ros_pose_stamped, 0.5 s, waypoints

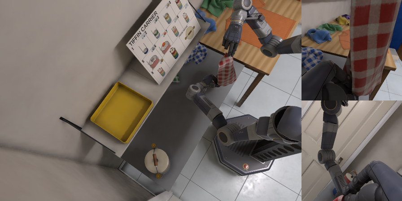R 412 -72 457, -13 51 -85, -22 82 52, 0, tips 14 40 125, 25 47 125, 7 52 126, -10 43 56, -22 42 51. L 409 -32 157, -62 -34 -71, -48 88 0, 0, tips 13 -40 125, 24 -48 125, 5 -49 126, -10 -43 56, -22 -42 51. Base. Camera 296 580 1484, 29 -21 -93, -82 -56 -13
right_pose: {position: {x: 0.4116, y: -0.0724, z: 0.4565}, orientation: {x: 0.122, y: -0.954, z: -0.270, w: 0.033}}
right_gripper: {position: 0.0000}
right_thumb: {thumb_x: 0.0137, thumb_y: 0.0398, thumb_z: 0.1253}
right_index: {index_x: 0.0245, index_y: 0.0466, index_z: 0.1245}
right_middle: {middle_x: 0.0067, middle_y: 0.0520, middle_z: 0.1263}
right_ring: {ring_x: -0.0099, ring_y: 0.0426, ring_z: 0.0557}
right_little: {little_x: -0.0217, little_y: 0.0416, little_z: 0.0511}
left_pose: {position: {x: 0.4091, y: -0.0322, z: 0.1575}, orientation: {x: 0.229, y: -0.896, z: 0.096, w: 0.368}}
left_gripper: {position: 0.0000}
left_thumb: {thumb_x: 0.0131, thumb_y: -0.0404, thumb_z: 0.1249}
left_index: {index_x: 0.0242, index_y: -0.0477, index_z: 0.1247}
left_middle: {middle_x: 0.0046, middle_y: -0.0491, middle_z: 0.1261}
left_ring: {ring_x: -0.0098, ring_y: -0.0433, ring_z: 0.0556}
left_little: {little_x: -0.0218, little_y: -0.0420, little_z: 0.0507}
base: {forward: 0.0000, left: 0.0000, turn_left: 0.000}

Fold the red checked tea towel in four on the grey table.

right_pose: {position: {x: 0.4024, y: -0.0663, z: 0.4406}, orientation: {x: 0.033, y: -0.967, z: -0.254, w: 0.008}}
right_gripper: {position: 0.0002}
right_thumb: {thumb_x: 0.0180, thumb_y: 0.0653, thumb_z: 0.1147}
right_index: {index_x: 0.0204, index_y: 0.0374, index_z: 0.1208}
right_middle: {middle_x: 0.0050, middle_y: 0.0399, middle_z: 0.1202}
right_ring: {ring_x: -0.0101, ring_y: 0.0421, ring_z: 0.0557}
right_little: {little_x: -0.0213, little_y: 0.0416, little_z: 0.0512}
left_pose: {position: {x: 0.4010, y: 0.0241, z: 0.1830}, orientation: {x: 0.301, y: -0.882, z: 0.136, w: 0.336}}
left_thumb: {thumb_x: 0.0176, thumb_y: -0.0650, thumb_z: 0.1143}
left_index: {index_x: 0.0201, index_y: -0.0378, index_z: 0.1205}
left_middle: {middle_x: 0.0050, middle_y: -0.0362, middle_z: 0.1191}
left_ring: {ring_x: -0.0099, ring_y: -0.0436, ring_z: 0.0554}
left_little: {little_x: -0.0214, little_y: -0.0420, little_z: 0.0507}
base: {forward: -0.0001, left: 0.0000, turn_left: 0.000}
